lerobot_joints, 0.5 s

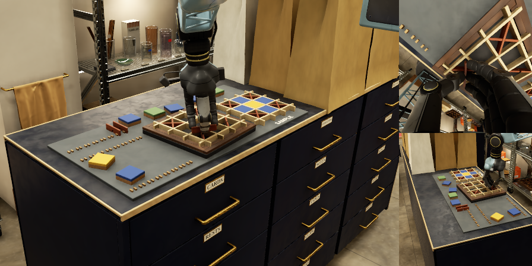R joints -67 95 -63 111 98 63 -1, 593 122 76, -3 -13 -99, 73 -68 7, 0, tips 0 -12 175, 30 10 178, 0 10 178, -30 10 178. Torso joints 863. Base. Camera -117 997 574, 58 -70 -42, -76 -65 2
{"j1.pos": -67.2, "j2.pos": 95.0, "j3.pos": -63.3, "j4.pos": 110.8, "j5.pos": 97.9, "j6.pos": 62.8, "j7.pos": -1.4, "grip.pos": 0, "thumb_x.pos": 0.0, "thumb_y.pos": -12.5, "thumb_z.pos": 175.1, "index_x.pos": 30.3, "index_y.pos": 10.0, "index_z.pos": 177.9, "middle_x.pos": 0.0, "middle_y.pos": 9.9, "middle_z.pos": 177.6, "ring_x.pos": -30.3, "ring_y.pos": 9.6, "ring_z.pos": 178.0, "t1.pos": 862.6, "forward.pos": 0.0, "left.pos": 0.0, "turn_left.pos": 0.0}

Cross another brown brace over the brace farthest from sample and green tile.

{"j1.pos": -65.6, "j2.pos": 95.2, "j3.pos": -62.9, "j4.pos": 108.5, "j5.pos": 95.8, "j6.pos": 64.0, "j7.pos": 0.3, "grip.pos": 0, "thumb_x.pos": 0.0, "thumb_y.pos": 8.4, "thumb_z.pos": 165.2, "index_x.pos": 30.3, "index_y.pos": -2.1, "index_z.pos": 172.4, "middle_x.pos": 0.0, "middle_y.pos": -1.2, "middle_z.pos": 172.8, "ring_x.pos": -30.3, "ring_y.pos": -2.6, "ring_z.pos": 172.5, "t1.pos": 862.6, "forward.pos": 0.0, "left.pos": 0.0, "turn_left.pos": 0.0}
